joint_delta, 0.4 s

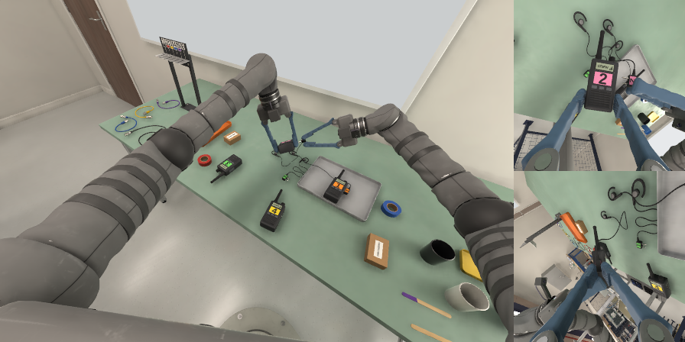R joints 61 34 -54 65 -87 79 -153, 678 -109 171, 13 86 -49, -53 -35 -77, 8. L joints 74 3 -53 50 116 -120 86, 643 -32 173, -13 -37 -92, 9 -93 36, 54. Camera 98 9 625, 67 8 -74, 11 -99 0

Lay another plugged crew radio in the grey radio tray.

R494492502505500487508492 L500501500502500500500490
